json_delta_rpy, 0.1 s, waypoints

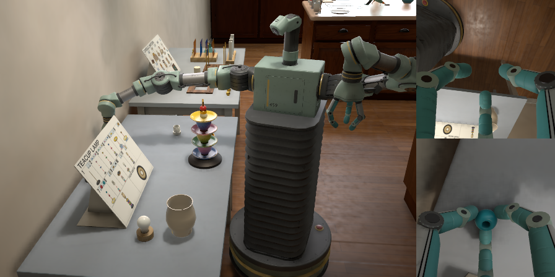R 288 -791 754, 0 0 -100, -27 96 0, 25, tips 0 -20 146, 18 10 146, -18 10 145. L 438 273 1129, 0 0 -100, 57 82 0, 41, tips 0 28 146, 25 -15 146, -25 -15 146. Base. Camera 1691 325 1704, -81 -35 -47, -38 92 -3

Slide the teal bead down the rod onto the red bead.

{"right": {"position": {"x": -0.1, "y": 0.3, "z": 1.1}, "rotation": {"roll": 0.0, "pitch": -0.4, "yaw": 0.4}, "grip": 0.07, "thumb": {"thumb_x": 0.0, "thumb_y": 7.6, "thumb_z": -2.6}, "index": {"index_x": -9.7, "index_y": -5.5, "index_z": -4.5}, "middle": {"middle_x": 10.2, "middle_y": -5.2, "middle_z": -4.4}}, "left": {"position": {"x": -0.1, "y": 0.4, "z": 0.0}, "thumb": {"thumb_x": 0.0, "thumb_y": -0.2, "thumb_z": -0.1}, "index": {"index_x": 0.1, "index_y": -0.1, "index_z": -0.1}, "middle": {"middle_x": -0.1, "middle_y": -0.2, "middle_z": -0.1}}, "base": {"forward": 0.0, "left": -0.2, "turn_left": 0.1}}
